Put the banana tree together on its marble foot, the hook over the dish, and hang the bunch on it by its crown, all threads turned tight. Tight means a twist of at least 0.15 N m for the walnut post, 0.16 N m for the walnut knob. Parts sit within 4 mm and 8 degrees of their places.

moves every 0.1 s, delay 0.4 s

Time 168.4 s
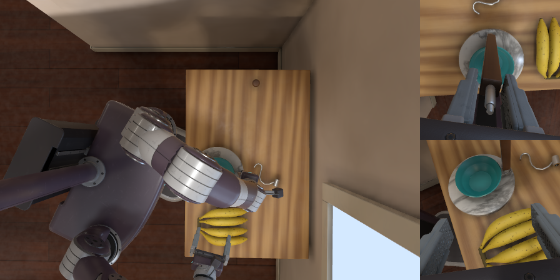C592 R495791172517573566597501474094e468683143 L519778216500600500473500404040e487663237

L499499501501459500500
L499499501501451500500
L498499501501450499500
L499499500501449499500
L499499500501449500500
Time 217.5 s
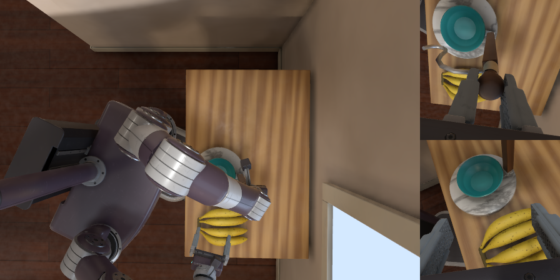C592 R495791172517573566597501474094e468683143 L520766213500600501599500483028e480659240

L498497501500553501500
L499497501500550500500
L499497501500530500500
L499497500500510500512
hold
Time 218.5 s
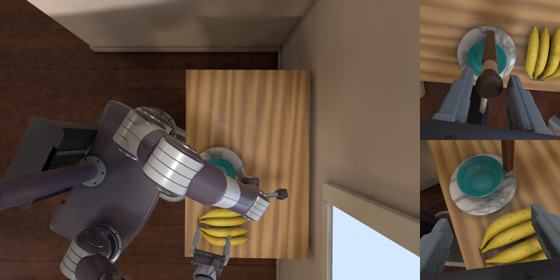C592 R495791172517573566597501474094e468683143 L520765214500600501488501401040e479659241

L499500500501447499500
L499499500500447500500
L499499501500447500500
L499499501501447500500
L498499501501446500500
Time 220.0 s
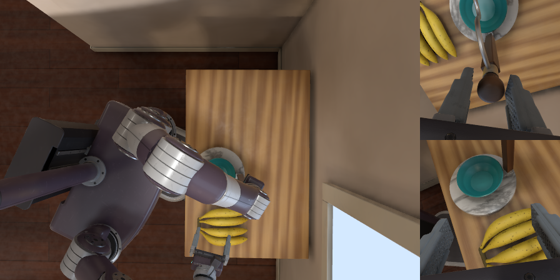C592 R495791172517573566597501474094e468683143 L519766214500600500540500592040e479659241

L499499500500447499500
L499499500501447499500
L499499501501446500500
L500499501500446500500
L500499501500447499500
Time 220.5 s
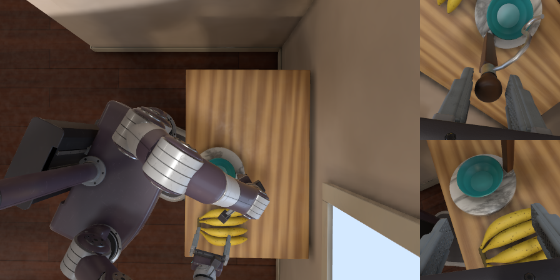C592 R495791172517573566597501474094e468683143 L519766214500600500442500581040e479659241

L499499500501447499500
L498499500501451499500
L499499500500470499500
L499499501
L499499501500499500500
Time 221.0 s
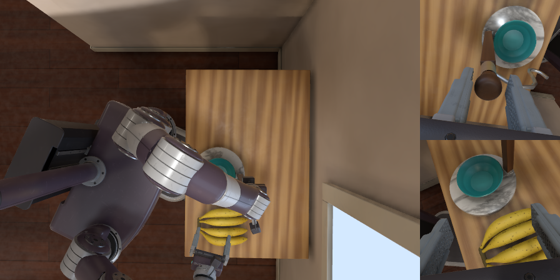C592 R495791172517573566597501474094e468683143 L520765214500600500400500491040e479659241

hold
hold
L500499501
L501499501500500500460
L501499501
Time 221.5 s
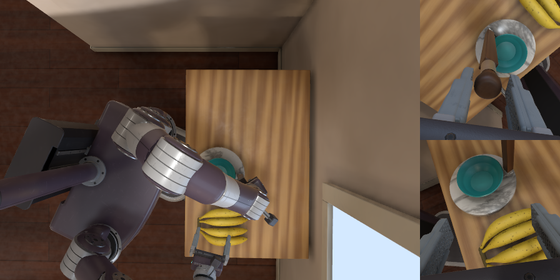C592 R495791172517573566597501474094e468683143 L520765214500600500416500446040e478659241

hold
hold
L499499501500504500500
L499499501500523500500
L499499501500543500500
L499499501499552500500
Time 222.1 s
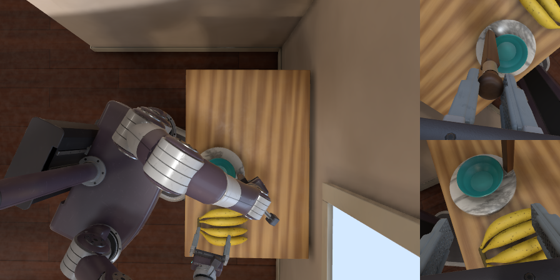C592 R495791172517573566597501474094e468683143 L520765214500600500416500446028e479659241

L499499501499553501500
L499499501500553501500
L499499501500554501500
L499499501500554501500
L499499501500553501500
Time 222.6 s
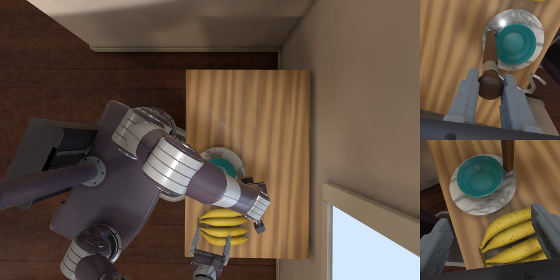C592 R495791172517573566597501474094e468683143 L520765214500600500400500499028e479659241

Re499500500 L499499501500553501500e504498498
L499498501500554501500
L499498501501553501500
L499498501501553501500
L499498501500553501500
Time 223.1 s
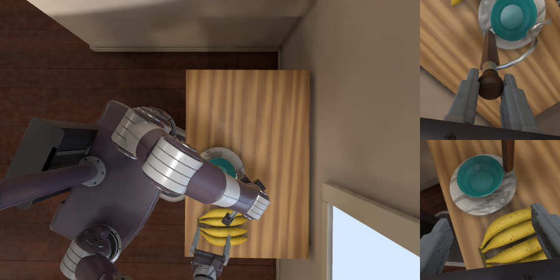C592 R495791172517573566597501474094e468683143 L520765214501600500448500586028e479659241

L499498501500554500500
L499498501500554500500
L499498501500553501500
L499498501500553501500
L499498501500554501500
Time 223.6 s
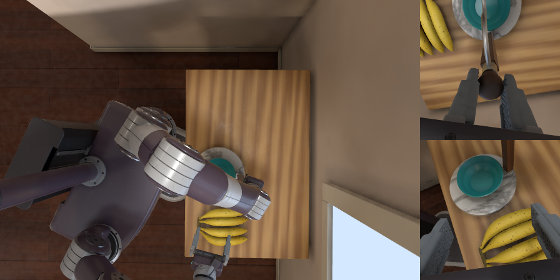C592 R495791172517573566597501474094e468683143 L520765214500600500547500588028e479658241

L499498501499554501500
L499498501499553501500
L499498501500553501500
L499498501500553501500
L499498501500554501500
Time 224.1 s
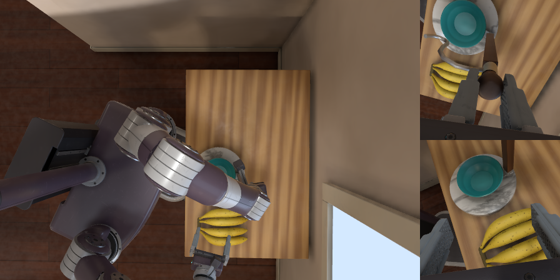C592 R495791172517573566597501474094e468683143 L520765214501600501600499504028e479658241

L499498501500554501500
L499498501500553501500
L499498501500550500500
L499498501500530500500
L499498501500510500512
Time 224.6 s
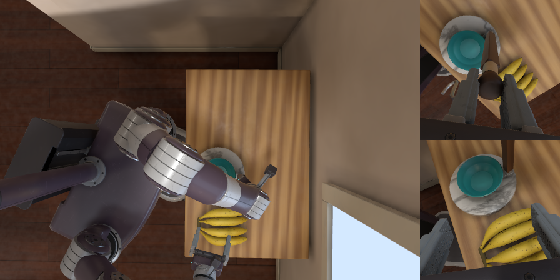C592 R495791172517573566597501474094e468683143 L520765214500600500554500416028e479658241

hold
hold
hold
L499500500500496500500
L499499500500477500500
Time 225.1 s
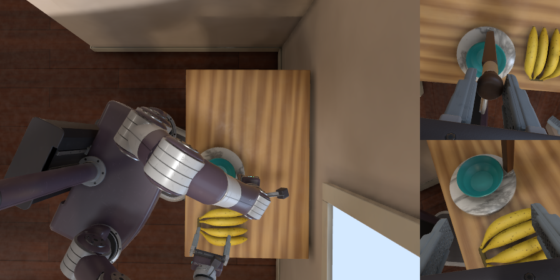C592 R495791172517573566597501474094e468683143 L520765214500600500489500401040e479658241

L499499501501457499500
L499499501501448499500
L499499501500447500500
L499499501500446500500
L499500500500446499500
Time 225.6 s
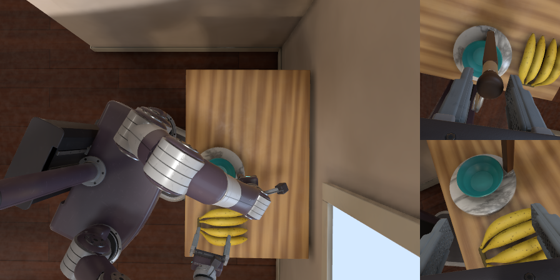C592 R495791172517573566597501474094e468683143 L520765214500600500514500401040e479658241

L499500500501447499500
L499499501501447500500
L499499501500446499500
L499499500500446499500
L499499500500447500500
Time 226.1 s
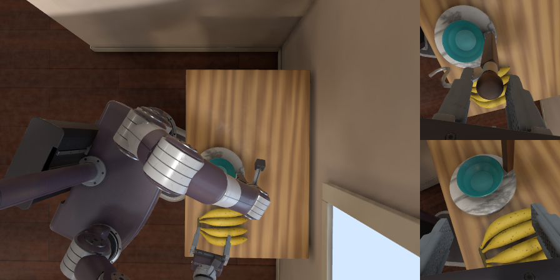C592 R495791172517573566597501474094e468683143 L520765214500600500592500461040e479659241

L499499501500447500500
L499499501500447499500
L499499500500447499500
L499499500500447500500
L499500501500447500500
